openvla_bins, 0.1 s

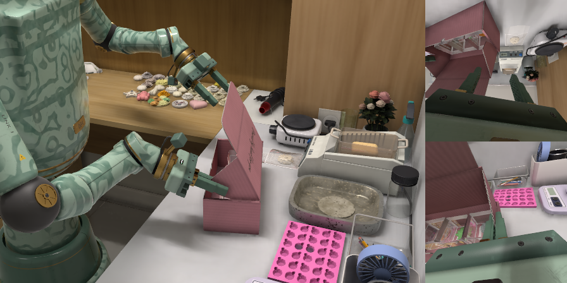R 21 105 1005, 92 38 11, -8 45 -89, 1. L 23 -128 1248, 70 72 -5, 58 -52 63, 64. Camera 684, 0 -88 -47

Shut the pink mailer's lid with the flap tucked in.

128 128 128 128 128 128 0 131 122 125 134 137 138 147
